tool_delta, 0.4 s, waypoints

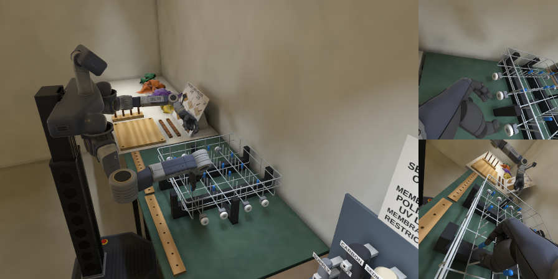R -71 822 1083, 0 100 3, -24 -2 97, 7, tips 15 30 124, 15 61 125, 6 43 73, -10 40 64, -22 39 59. L -108 815 1620, 4 47 -88, -86 -43 -27, 46, tips 14 -16 124, 23 -77 125, 6 -78 125, -10 -40 66, -22 -39 59. Base. Camera 986, 0 48 88, 100 0 0

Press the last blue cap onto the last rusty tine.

R500496501503501500505t500497500i499508501m500500500r500500501l500501499 L501498501500500500499t500500500i500500500m500500500r500500500l500500500 B500500500
